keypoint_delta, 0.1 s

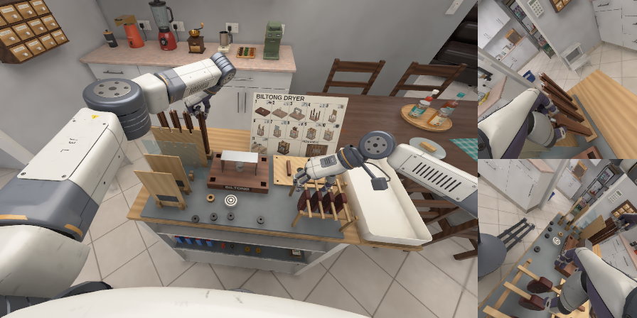R 237 508 308, 0 100 0, -99 0 11, 67, tips 15 6 124, 24 88 126, 7 88 125, -10 40 66, -21 39 59. L -156 435 596, 0 100 0, 99 0 -12, 8, tips 15 -29 124, 16 -59 125, 7 -43 71, -10 -40 63, -21 -39 57. Base. Head 6 50. Camera 692, 0 76 65, 100 0 0

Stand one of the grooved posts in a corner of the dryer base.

R500500500505500499496500500t500499501i500500500m500500500r500500499l500500500 L501497499492499502507499500t503471489i504528486m500500498r500500498l501500498 B500500500
